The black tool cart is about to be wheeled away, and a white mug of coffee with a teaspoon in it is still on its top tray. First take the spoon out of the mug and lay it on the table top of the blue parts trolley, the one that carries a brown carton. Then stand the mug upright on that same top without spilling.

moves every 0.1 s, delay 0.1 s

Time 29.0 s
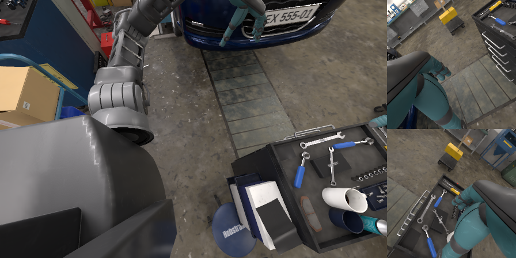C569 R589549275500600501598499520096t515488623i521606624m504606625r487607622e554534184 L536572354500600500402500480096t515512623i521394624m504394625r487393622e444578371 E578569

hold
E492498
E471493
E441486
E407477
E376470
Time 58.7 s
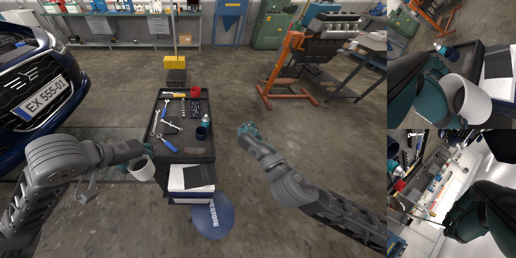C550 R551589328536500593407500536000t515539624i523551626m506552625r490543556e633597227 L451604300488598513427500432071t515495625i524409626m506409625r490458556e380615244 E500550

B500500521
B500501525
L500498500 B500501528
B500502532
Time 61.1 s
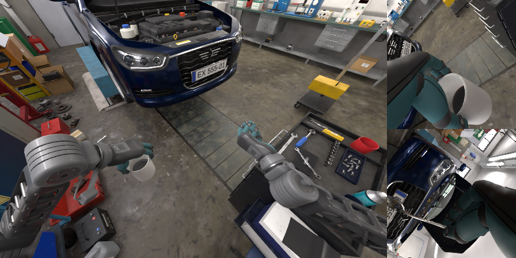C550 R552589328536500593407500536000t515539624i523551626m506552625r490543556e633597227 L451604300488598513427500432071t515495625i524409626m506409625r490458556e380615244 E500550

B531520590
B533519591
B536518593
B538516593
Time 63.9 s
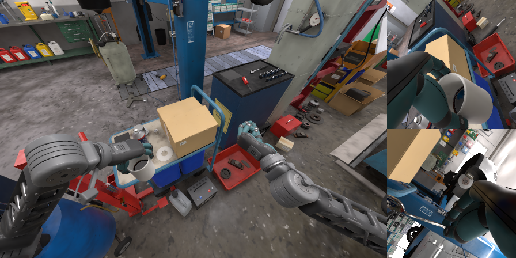C550 R552589328536500593407500536000t515539624i523551626m506552625r490543556e633598227 L451604300488598513427500432071t516495625i524409626m506409626r490457555e380615244 E500550

Lt500469496 B504492559
B504493555
B503494552
B501494549
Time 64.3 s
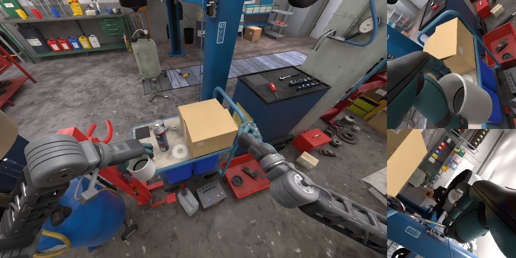C550 R552589328536500593407500536000t515539624i523551626m506552625r490543556e633597227 L451604300488598513427500432071t516495625i524409626m506409626r490457555e380615244 E500550

B501495545
B501496541
B501497538
B500498534
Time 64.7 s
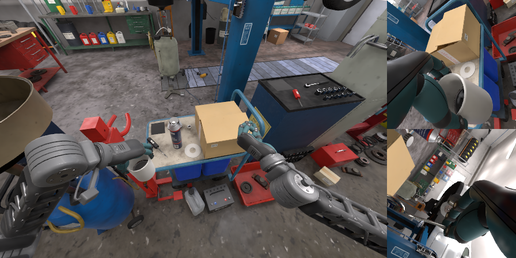C550 R552589328536500593407500536000t515539624i523551626m506552625r490543556e633597227 L451604300488598513427500432071t515495625i524409626m506409626r490457555e380615244 E500550

B500499530
B500499526
B500499522
B500499518
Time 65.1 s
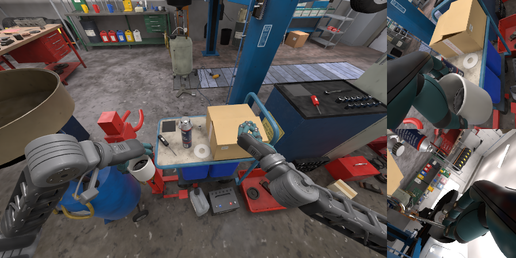C550 R551589328536500593407500536000t515539624i523551626m506552625r490543556e633597227 L451604300488598513427500432071t515495625i524409626m506409626r490457555e380615244 E500550

B500500514
B500500510
B500500506
hold
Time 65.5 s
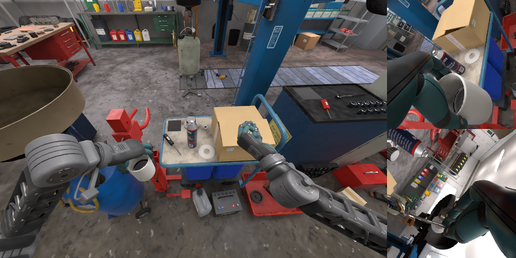C550 R551589328536500593407500536000t515539624i523551626m506552625r490543556e633597227 L451604300488598513427500432071t515495625i524409626m506409626r490457555e380615244 E500550

hold
hold
hold
R490501501499500501500
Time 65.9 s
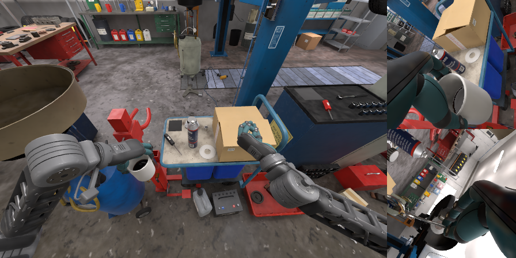C550 R552589328536500593407500536000t515539624i523551626m506552625r490543556e633597227 L451604300488598513427500432071t515495625i524409626m506409626r490457555e380615244 E500550

R479502503499501502500t501514495i499493497
R463503506498502503500
R452503507497503504500
R443504507496504505500
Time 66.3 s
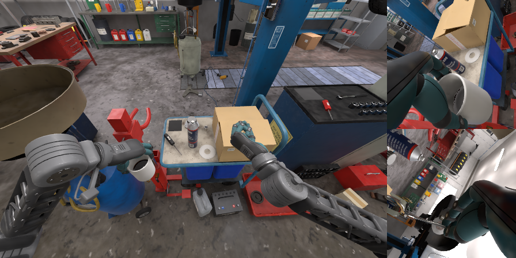C550 R544590329537502593407498537000t515539624i524551625m506552625r490543556e627604235 L451604300488598513427500432071t515495625i524409626m506409626r490457555e380615244 E500550

R441505508496504506500
R440507508496504506500e438524541
R442509508495504507500
R445514509494505508500
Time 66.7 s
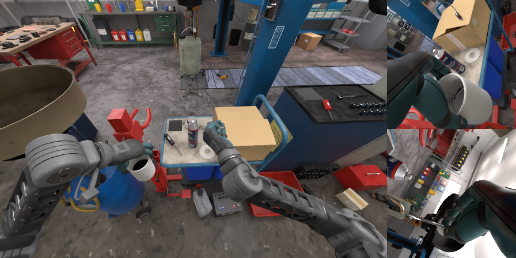C550 R521592332541511590410493542000t515539624i524551625m506552625r490543556e604617253 L451604300488598513427500432071t515495625i524409626m506409626r490457555e380615244 E500550

R450522511493506511500
R459530511491508513500
R470535512490509514500
R480539512489509515500
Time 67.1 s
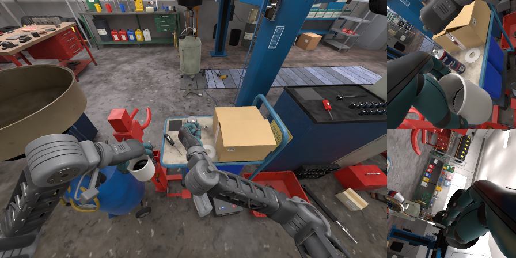C550 R501601336547526585415485551000t515539624i524551625m506552625r490543556e580625261 L451604300488598513427500432071t515495625i524409626m506409626r490457555e380615244 E500550

R487540512489509515500e475513493
R490541511489509515500e479512492
R491541512490509515500e479511491
R490542512490509515500e479511491
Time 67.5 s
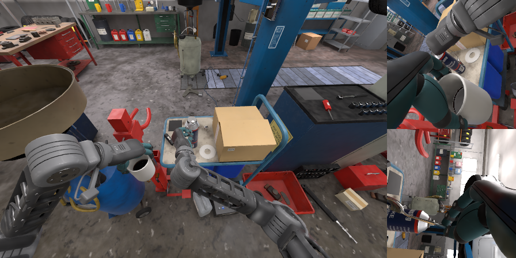C550 R495618341549548573427477565000t515539624i524551625m506552625r490543556e568630259 L451604300488598513427500432071t515495625i524409626m506409626r490457555e380615244 E500550

R490541512489509515500
R490541512489510515500
R491541512489510515500
R492539511490509515500
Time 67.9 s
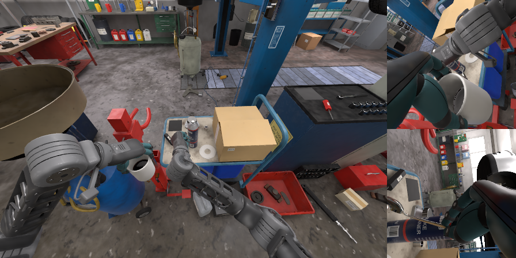C550 R491636345546568557442474577000t515539624i524551625m506552625r490543556e558634255 L451604300488598513427500432071t515495625i524409626m506409626r490457555e380615244 E500550

R494537509490509515500e486503495
R498533506490509515500e495498501
R501528503489509515500e500498502
R504524501489510515500e500501498
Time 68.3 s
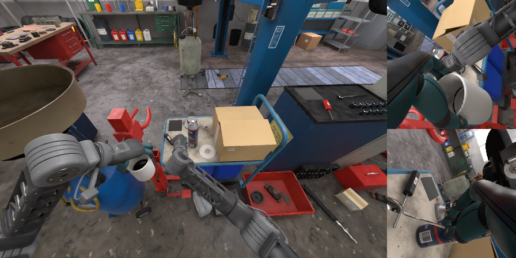C550 R488652348537584541459475588000t515539624i524551625m506552625r490543556e552635253 L451604300488598513427500432071t515495625i524409626m506409626r490457555e380615244 E500550

R505523499489510516500e502502498
R504523499489509516500e505500500
R505522499490509515500t502515495i497493497e504501499
R504522498490510515500
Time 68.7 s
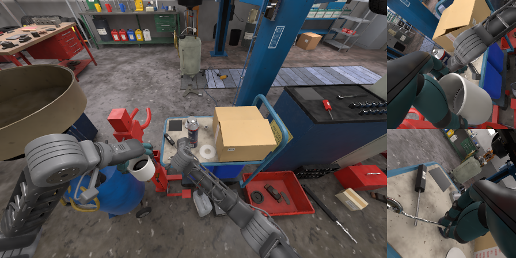C550 R489662347521595524476482595000t515539624i524551625m506552625r490543556e553635253 L451604300488598513427500432071t515495625i524409626m506409626r490457555e380615244 E500550

R501521495489510515500
R500521494489509515500e501504496
R500519495491508514500e506502499
R501515496493507510500e506501499
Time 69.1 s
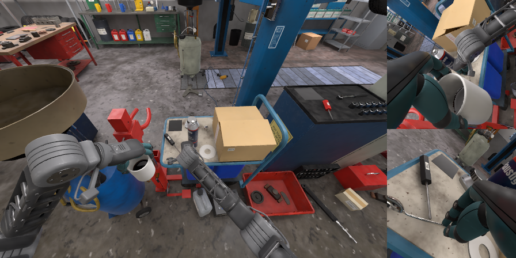C550 R489671344503600507492493599000t515539624i523551625m506552625r490543556e553637251 L451604300488598513427500432071t515495625i524409626m506409626r490457555e380615244 E500550

R501510497495505507500
R499505498497502504500
Rt502511496i499494498m500495498
Rt501504499i500498499m500498499
